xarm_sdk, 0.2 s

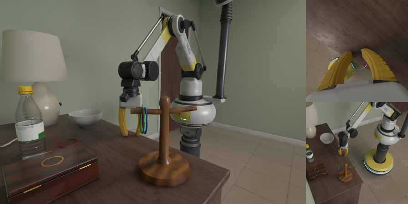R 662 97 5, 0 0 -100, 71 -70 0, 31. Camera 1051 585 253, -72 -68 -18, -69 73 1
arm.set_servo_cartesian([662.0, 97.0, 5.1, 180.0, -0.3, 45.4])
arm.set_gripper_position(241)

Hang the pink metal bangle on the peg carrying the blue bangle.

arm.set_servo_cartesian([662.5, 97.4, 3.1, 180.1, -0.1, 45.4])
arm.set_gripper_position(232)
